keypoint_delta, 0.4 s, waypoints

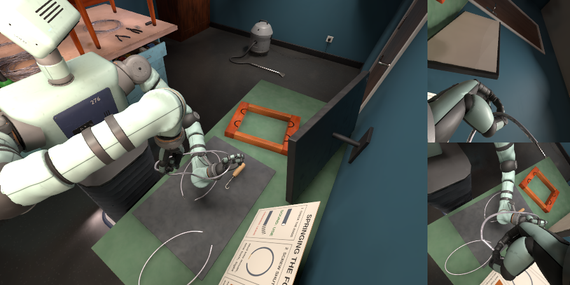R -117 449 278, -29 79 -54, 39 61 69, 0, tips 15 33 91, 16 42 92, 6 38 52. L 82 527 401, 16 -95 -26, -98 -11 -19, 0, tips 15 -34 90, 17 -40 91, 5 -38 53. Base. Camera 834, 1 76 66, 100 -1 0

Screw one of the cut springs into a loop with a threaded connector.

R497504496504505502507509509t505524479i505480484m500500500 L512485508488502489488499491t504477482i505520479m500500500 B500500500
